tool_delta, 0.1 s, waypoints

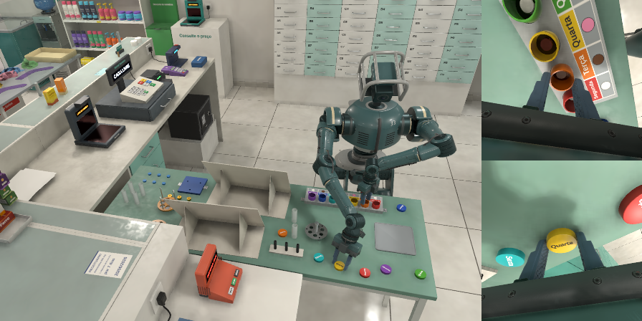R 348 1319 1009, -26 92 -28, 75 1 -66, 44. L 542 1281 1357, 0 100 0, 79 0 61, 34. Base. Camera 1335, -3 60 80, 100 6 0

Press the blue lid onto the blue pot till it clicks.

R500500500500500501487 L500500500499499500500 B500500500
